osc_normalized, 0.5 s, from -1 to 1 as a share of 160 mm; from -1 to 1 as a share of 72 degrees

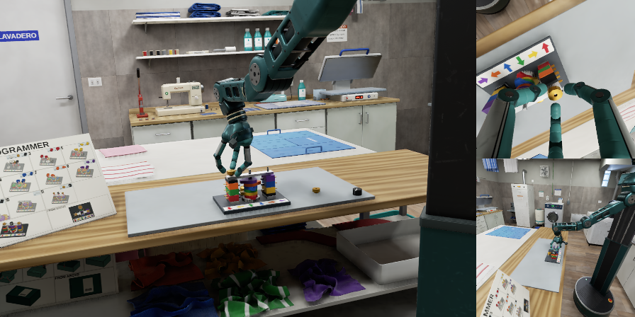R 529 -294 135, 29 -4 -96, 95 -14 29, 34, tips 0 -25 152, 22 13 152, -22 13 152. Base. Camera -143 789 473, 50 -83 -23, -86 -50 -5

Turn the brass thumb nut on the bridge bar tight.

[0.005, -0.008, 0.001, -0.003, 0.000, 0.830, 0.54, 0.000, 0.000, 0.000, 0.000, 0.000, 0.000, 0.000, 0.000, 0.000, 0.000, 0.000, 0.000]
